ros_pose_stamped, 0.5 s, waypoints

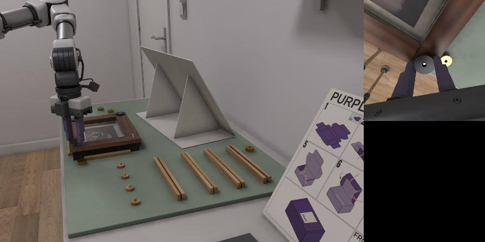R 465 -229 79, 0 0 -100, 39 -92 0, 31. Base. Camera 61 -1201 456, 60 73 -32, 76 -65 -4
pose: {position: {x: 0.4650, y: -0.2286, z: 0.0788}, orientation: {x: -0.980, y: -0.198, z: 0.000, w: 0.001}}
gripper: {position: 0.0306}
base: {forward: 0.0000, left: 0.0000, turn_left: 0.000}

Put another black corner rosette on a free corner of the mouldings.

pose: {position: {x: 0.4650, y: -0.2286, z: 0.0668}, orientation: {x: -0.980, y: -0.199, z: 0.000, w: 0.001}}
gripper: {position: 0.0001}
base: {forward: 0.0000, left: -0.0001, turn_left: 0.000}
